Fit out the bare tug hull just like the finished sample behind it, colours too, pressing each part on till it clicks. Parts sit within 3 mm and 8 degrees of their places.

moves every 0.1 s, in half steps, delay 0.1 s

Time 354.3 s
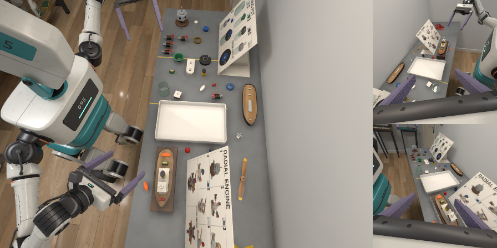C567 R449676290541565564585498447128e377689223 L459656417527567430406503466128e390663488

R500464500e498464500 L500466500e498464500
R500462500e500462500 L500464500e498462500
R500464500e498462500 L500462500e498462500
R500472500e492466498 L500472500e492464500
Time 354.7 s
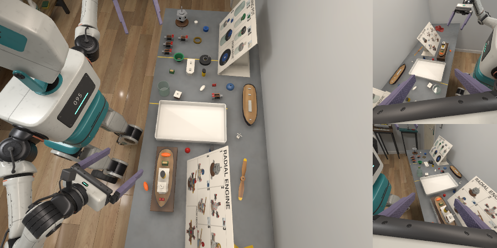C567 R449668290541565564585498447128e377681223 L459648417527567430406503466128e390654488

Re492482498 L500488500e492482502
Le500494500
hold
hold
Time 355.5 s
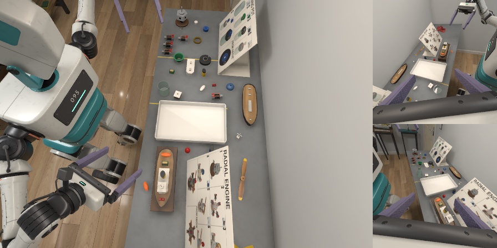C567 R449666290541565564585498447128e376676223 L461649418530566431407503463128e388650488

L556584512492474498500
L558590513492472498500
L558592515492472498460
L558592515494472498460
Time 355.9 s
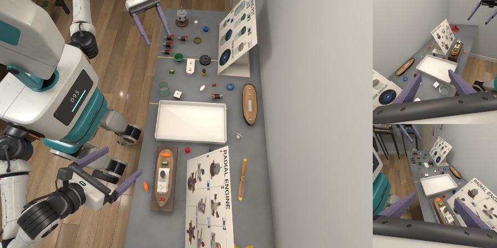C567 R449666290541565564585498447128e376676223 L473668420543561434416501446078e378653487

L558592515494470498473
L552582514494474498500
L542566512496478500500
L524538506498486500500
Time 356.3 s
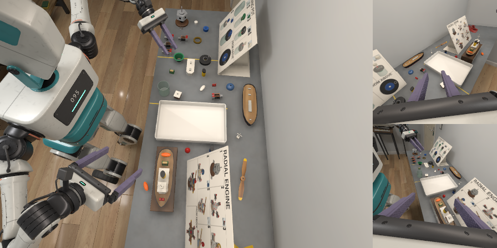C567 R449666290541565564585498447128e376676223 L485687423556558440428498431042e376653487

L508514502
hold
hold
hold
hold
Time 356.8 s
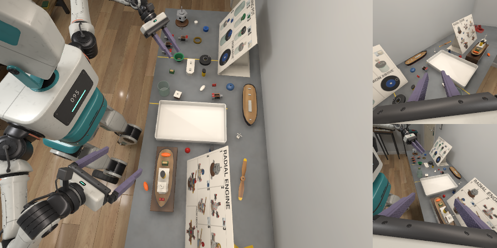C567 R449666290541565564585498447128e376676223 L487690423558557442431498428042e376651487

B496500500
B486500500
B471500500
B458500500
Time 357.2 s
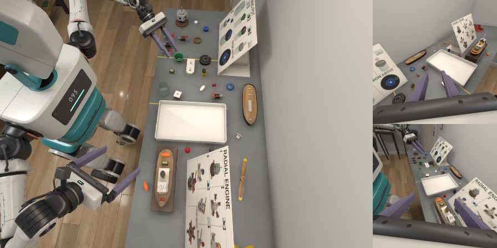C567 R446666291541565564585498447128e374676224 L484690424558558443431498428042e374651487

B448500500
B443500500
B443500500
B449500500
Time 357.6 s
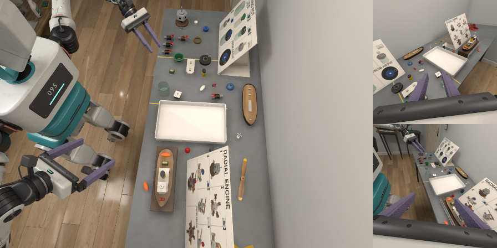C567 R424666298541565564585498447128e353676230 L461690431558557442431498428042e354651494

B458500500
B470500500
B485500500
hold
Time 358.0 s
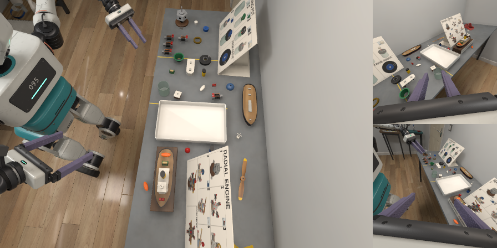C567 R407665303541565564585498447128e335676236 L445690437559557442431498428042e335651500

hold
hold
hold
hold
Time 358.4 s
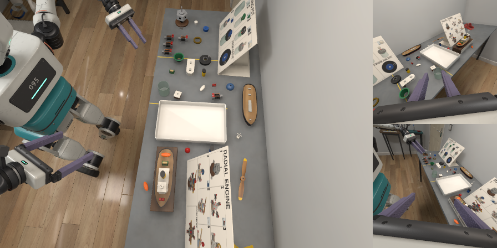C567 R408666303541565564585498447128e334676236 L445690436558557442431498428042e335651500

L500500500
hold
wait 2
L502504500500498500500
L518526504502492502500
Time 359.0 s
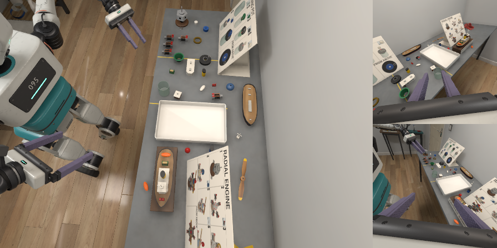C567 R408666303541565564585498447128e334676236 L445690437559557443431498428042e335651500

L534552510502484504500
L550572514504478504500
L556582516504474504500
L550576514504476504500e568468499
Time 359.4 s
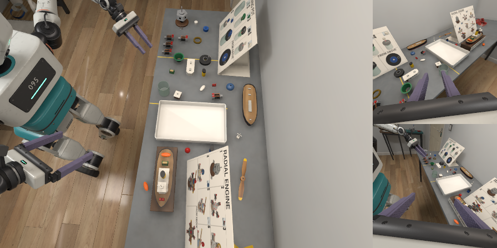C567 R408666303541565564585498447128e334676236 L454702439564560452441498419042e341647500

L542564512504478502500e562484499
L538558512502480502500e556512502
L540566512502480504500e550554512
L548574516504476504500
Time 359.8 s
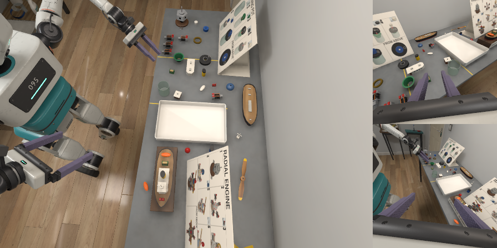C567 R408666303541565564585498447128e334676236 L463717441568563463454498411042e355644500

L550570514504476502500
L546562514504478502500
L534548512504482502500
L520530508502488502500
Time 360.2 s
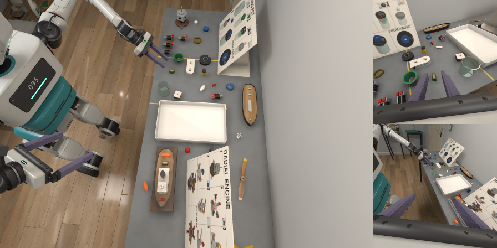C567 R408666303541565564585498447128e334676236 L473732444572565476469499405042e367658501

L510516504
hold
L500502500502498500500
hold
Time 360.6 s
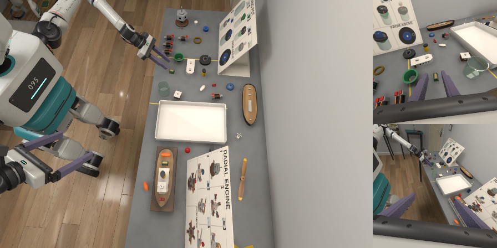C567 R408666303541565564585498447128e334676236 L475735445572566479473500404042e371661501

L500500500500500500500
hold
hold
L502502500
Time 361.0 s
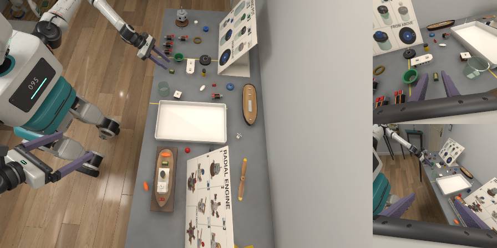C567 R408666303541565564585498447128e334676236 L475735445572566480473500404042e371661501

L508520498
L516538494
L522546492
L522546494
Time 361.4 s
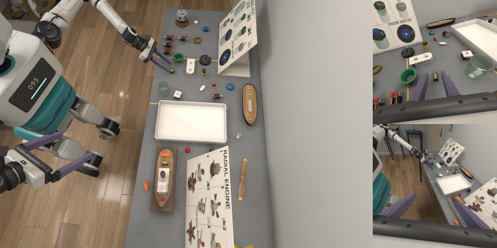C567 R408666303541565564585498447128e334676236 L477741444572566480473500404042e374663500

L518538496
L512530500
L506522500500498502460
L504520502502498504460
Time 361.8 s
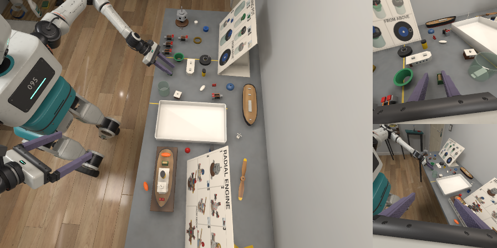C567 R407665303541565564585498447128e334676236 L480746443573565479473499404042e379667498

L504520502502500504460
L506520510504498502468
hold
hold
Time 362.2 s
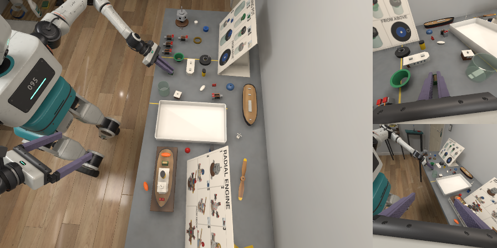C567 R407666303541565564585498447128e334676236 L480746441572565477471498404013e380667498

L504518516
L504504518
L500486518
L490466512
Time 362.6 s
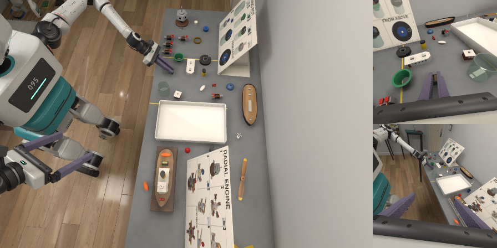C567 R408666303541565564585498447128e334676236 L481746443572566479473499404013e379667498

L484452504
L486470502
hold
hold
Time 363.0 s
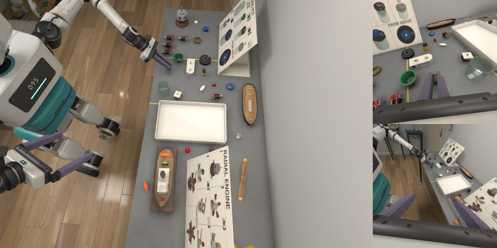C567 R408666303541565564585498447128e334676236 L478739444572566480473500404013e375664500

hold
L524490490500498500500
L550482480500494498500
L568478471500494498500
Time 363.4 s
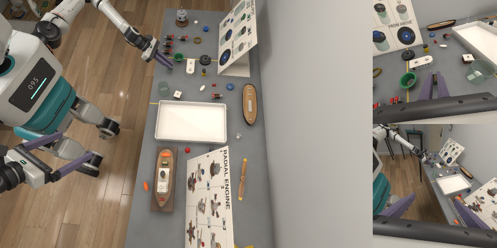C567 R408666303541565564585498447128e334676236 L482737442572566480474500403013e376665499

L578474467498492496500
L582470465498492496500
L582470465500492494500
L574474469500494496500
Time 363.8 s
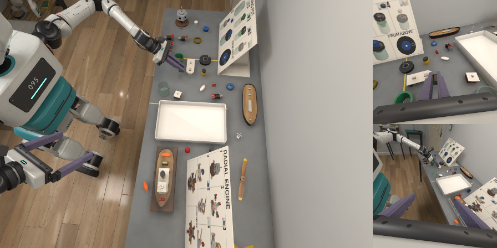C567 R408666303541565564585498447128e334676236 L499732435575565484479499402013e389672493

L560478475498494496500
L534486484
L510496494500498498500
hold
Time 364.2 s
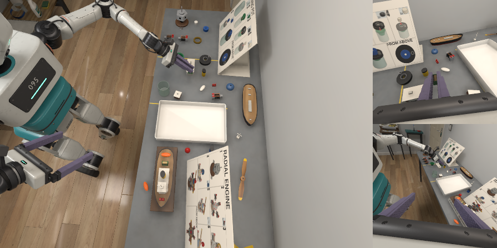C567 R408666303541565564585498447128e334676236 L509728430576563486483499401013e399676486

hold
B501500500
B507500500
B519500500
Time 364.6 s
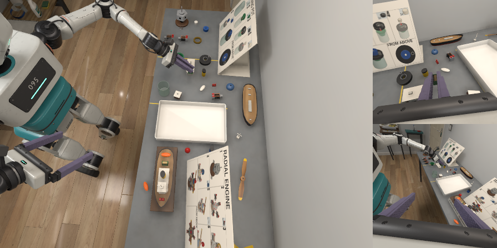C567 R408666303541565564585498447128e334676236 L509728430577563486483499401013e399677486

B533500500
B545500500
B554500500
B559500500
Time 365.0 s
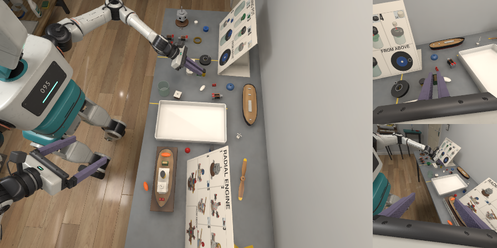C567 R423666298541565564585498447128e346676232 L524728425577563486483499401013e412677482

B561500500
B559500500
B554500500
B546500500
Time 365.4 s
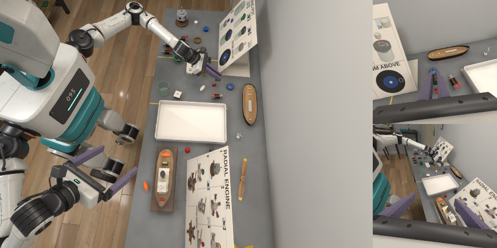C567 R448666290541565564585498447128e372676224 L550728417577563486483499401013e437677474

B536500499
B523500499
B510500500
L498496502
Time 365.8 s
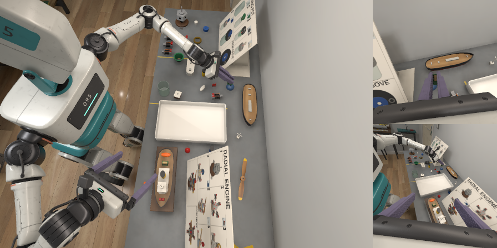C567 R462666285541565564585498447128e387676219 L563728412576563486483499402013e453677469

hold
hold
hold
hold
hold
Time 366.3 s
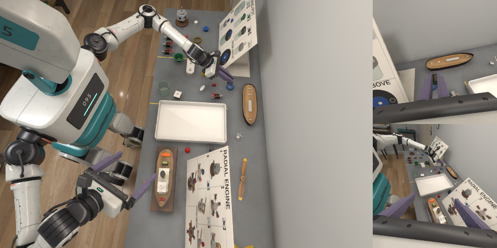C567 R461666286541565564585498447128e387676219 L563728413577563486483499401013e453677469

L526500490500498500500
L554502480498496498500
L576502473498494498500
L586500469498494496500
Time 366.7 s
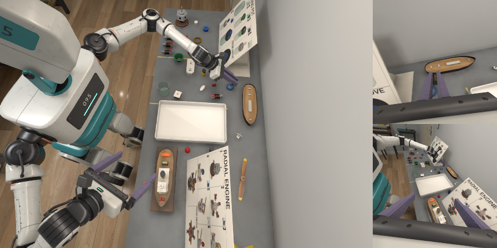C567 R461666286541565564585498447128e387676219 L570728410577562487485498401013e457679465

L588500467498492496500
L582504471498492496500
L560514478
L538524486500498496500
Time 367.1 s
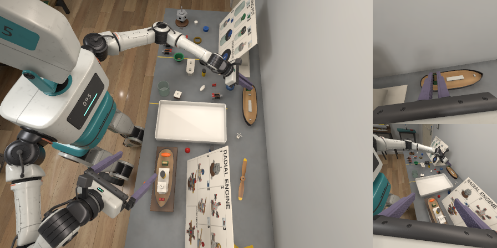C567 R461666286541565564585498447128e388676219 L589729403579561490489497401013e469683449

L520524494
L506520500
L500510502
hold
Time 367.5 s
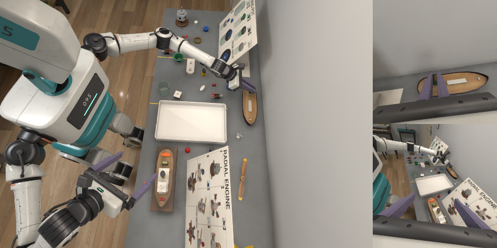C567 R461666286541565564585498447128e388676219 L592734402580560490490497401012e472686443

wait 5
L498510498
L496520498500498500500
L498522500e500502498
L500514500
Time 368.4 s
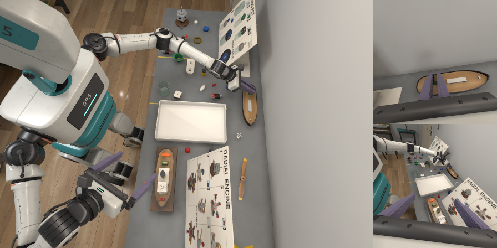C567 R461666286541565564585498447128e388676219 L592736402580560491490497401013e472687443

L500510500
L500510500
L500508500
L500510500
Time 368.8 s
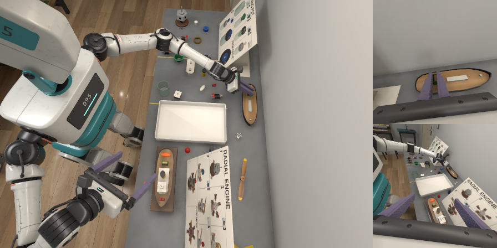C567 R461666286541565564585498447128e388676219 L592739402580560491491497400013e472687442

L500522500
L500534500
L498536500
L498544502
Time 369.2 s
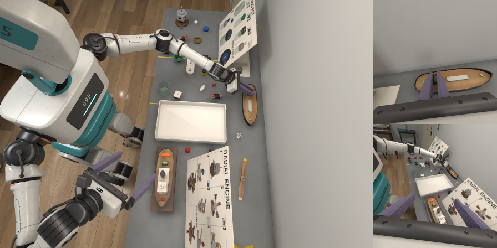C567 R461665286541565564585498447128e388676219 L592740401581558491491497400012e472688442

hold
L498540502
L498524502
L498506500
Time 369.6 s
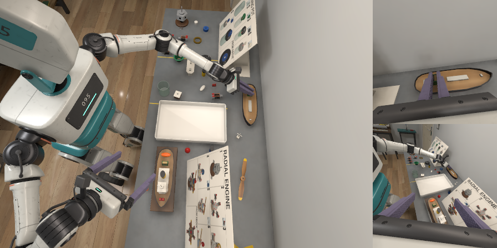C567 R460666286541565564585498447128e387676219 L592740401581557490491496401012e472689442

L498498500
L498494500
L500494500
L500494500
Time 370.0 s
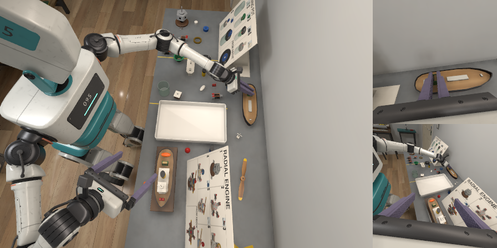C567 R461666286541565564585498447128e388676219 L592740401580560491491497400012e472688442

hold
hold
hold
L500502500
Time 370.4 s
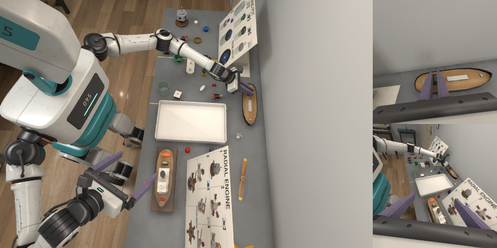C567 R461666286541565564585498447128e388676219 L592740401580560491491497400012e472687442

L500504500500500500514
L500504500
hold
hold
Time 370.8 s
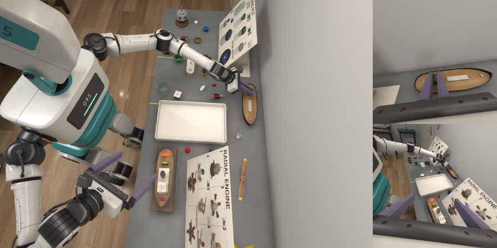C567 R461666286541565564585498447128e388676219 L592740402580560490491496400014e472688442

hold
L500502500502500500500
L498498502
L490482502
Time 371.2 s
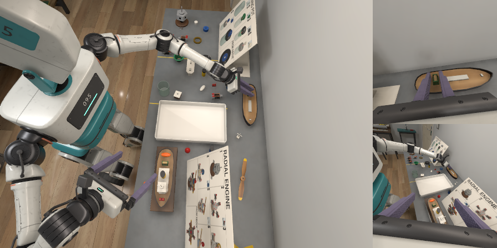C567 R461666286541565564585498447128e388676219 L592740401580560491491497400026e472688442

L480464504
L466444510
L456432518500500500540
L448422526500500502540
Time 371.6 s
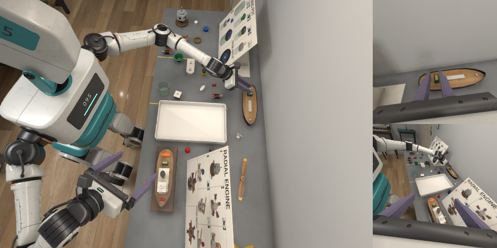C567 R461666286541565564585498447128e388676219 L586731403580560491491498400026e470685448

L442420532500500502540
L438420536500500502540e458458560
L436424537500500502540e456456556
L428436539500500502540
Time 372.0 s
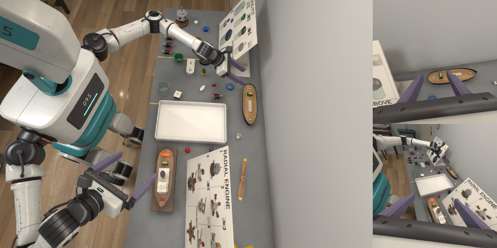C567 R461666286541565564585498447128e388676219 L573713410580560492491498400084e462677461

L420450543500500502533
L414464547502500504500
L410480549
L408492551
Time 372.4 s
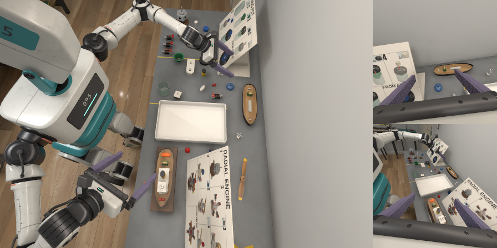C567 R461666286541565564585498447128e388676219 L555703420579561492491499400128e448670473

L406500553500500502500
L406506553
L406514551500498504500
L408530549e394462515
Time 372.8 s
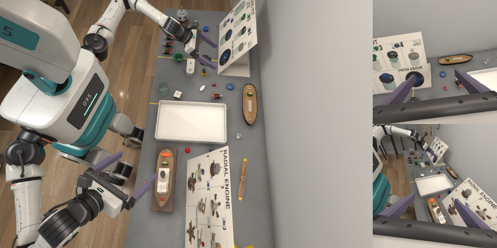C567 R461666286541565564585498447128e388676219 L535703432579561493492499400128e426662483

L414542547e396470507
L424558545500500502500e412474499
L432572539
L438580534502500502500
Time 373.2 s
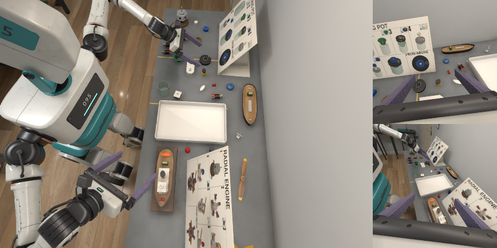C567 R461666286541565564585498447128e388676219 L517714443578562494493499400128e404655485

L442580532
L452570526500500502500
L462556522e466520498
L474538516e474520498
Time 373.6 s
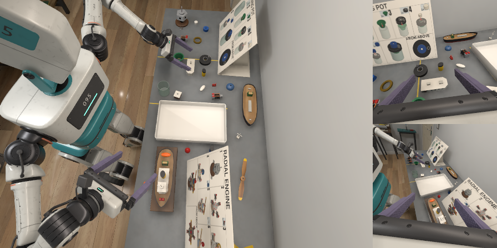C567 R461666286541565564585498447128e388676219 L506730449578563494492500400128e394655484

L482524510e482514498
L492512504e494512498
hold
L500500500500500502500
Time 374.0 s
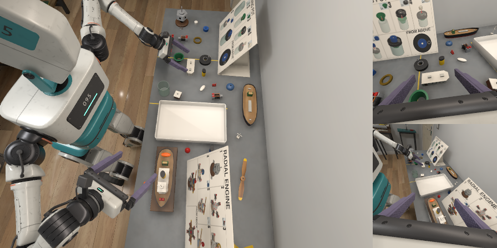C567 R461666286541565564585498447128e387676219 L503734451577563494492500400128e389659484

hold
hold
L510520502e512526502
L520540502e520550506
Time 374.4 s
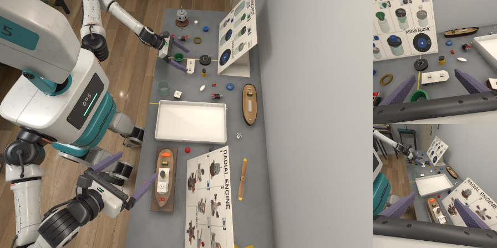C567 R461666286541565564585498447128e387676219 L503735451577564494492500400128e389659484

Re500500500 L526548502e524554506
L524544500502500500500e522546504
L520536500
L514526500
